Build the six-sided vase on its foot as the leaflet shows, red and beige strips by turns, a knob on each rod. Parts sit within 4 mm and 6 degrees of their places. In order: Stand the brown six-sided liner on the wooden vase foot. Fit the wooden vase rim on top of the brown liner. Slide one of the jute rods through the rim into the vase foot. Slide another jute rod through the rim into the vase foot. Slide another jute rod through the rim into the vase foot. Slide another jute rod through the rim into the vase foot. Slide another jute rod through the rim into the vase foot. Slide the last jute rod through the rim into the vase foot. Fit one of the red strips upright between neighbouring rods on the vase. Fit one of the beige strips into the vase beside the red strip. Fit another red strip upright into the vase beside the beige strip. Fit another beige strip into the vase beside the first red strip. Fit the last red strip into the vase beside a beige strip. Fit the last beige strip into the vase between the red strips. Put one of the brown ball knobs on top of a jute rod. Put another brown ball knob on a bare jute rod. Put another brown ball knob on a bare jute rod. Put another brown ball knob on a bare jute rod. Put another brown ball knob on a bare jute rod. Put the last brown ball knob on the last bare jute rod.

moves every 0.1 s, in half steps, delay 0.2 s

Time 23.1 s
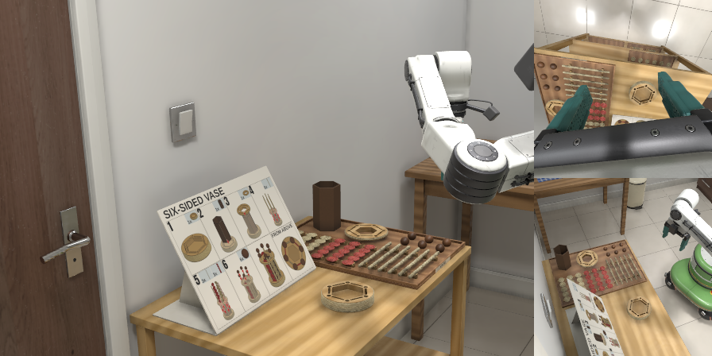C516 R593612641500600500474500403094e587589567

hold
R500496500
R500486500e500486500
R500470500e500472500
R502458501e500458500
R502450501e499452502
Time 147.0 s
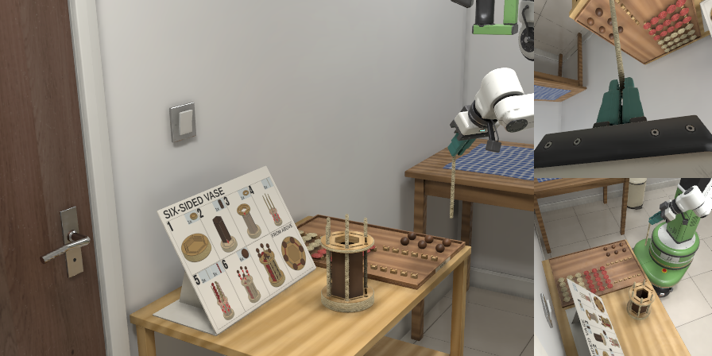C516 R605609679473574562408500460008e703561642

R499500498 B501523502
B502530503
B502536504
B503542505
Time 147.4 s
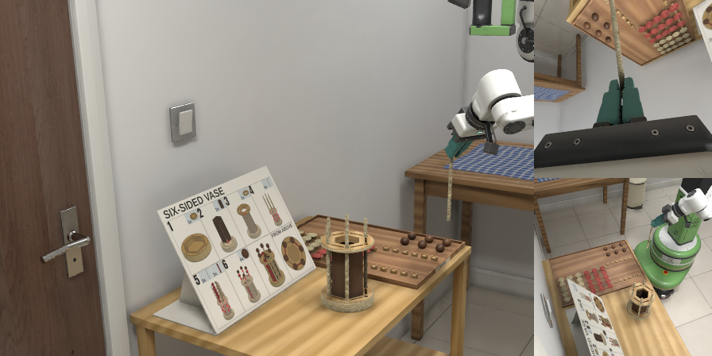C516 R601609671473574561408500460008e698561633

B503546505
B503548505
B503548505
B503547505
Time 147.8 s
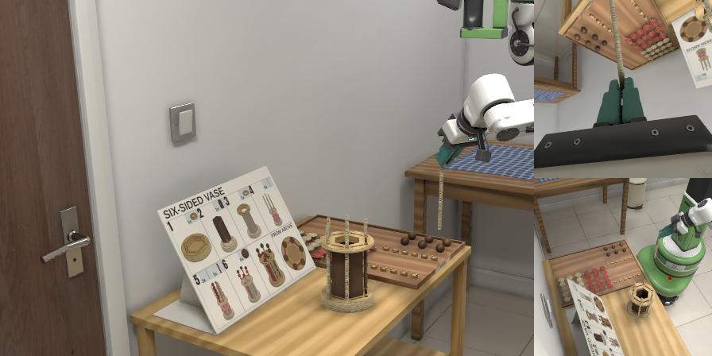C516 R590609653472574561409500459008e688561616

B503545505
B502541504
B502536504
B502530503
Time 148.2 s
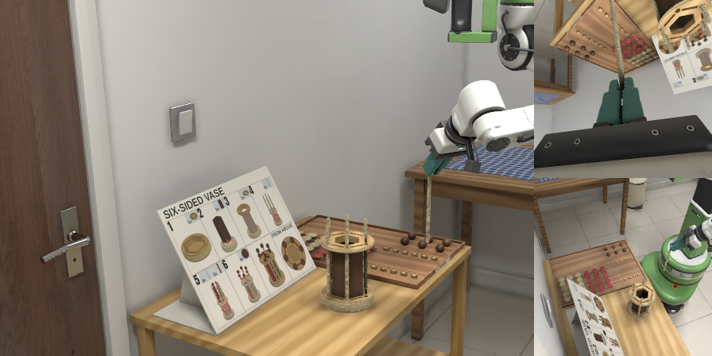C516 R579609634471574561410500457008e678561599

B501523502
B501514502
hold
hold
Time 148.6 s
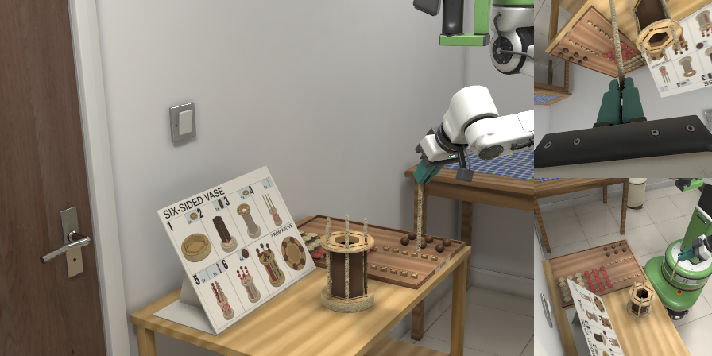C516 R573609623471574561410500457008e673561591

hold
hold
hold
hold
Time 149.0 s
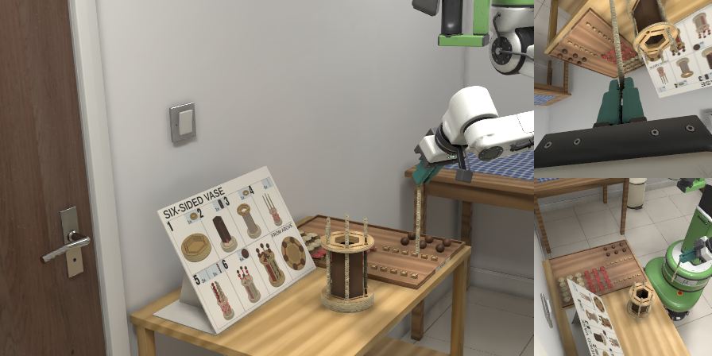C516 R573609622471574560410500456008e673561590

R488494508
R473488516
R457482525
R444478531e443488481
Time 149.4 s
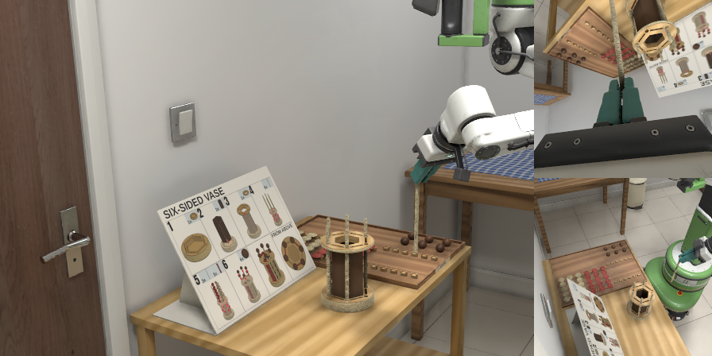C516 R570607624471574560410500456008e670561589

R433478536e432484480
R426482538e420484482
R431490534e423492487
R441500527e440502492
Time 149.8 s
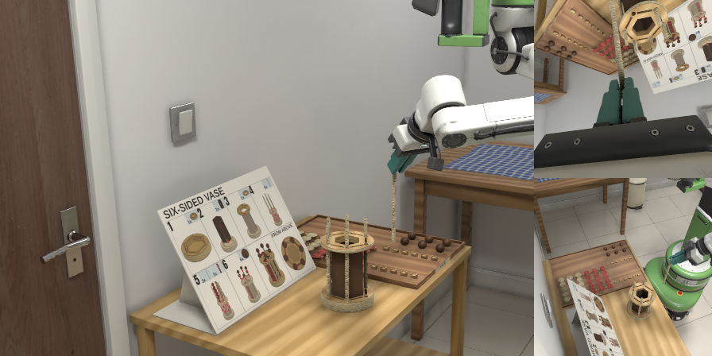C516 R556603631471574560410500456008e656558585

R457504519e455502496
R474504512
R488502503
R496500501
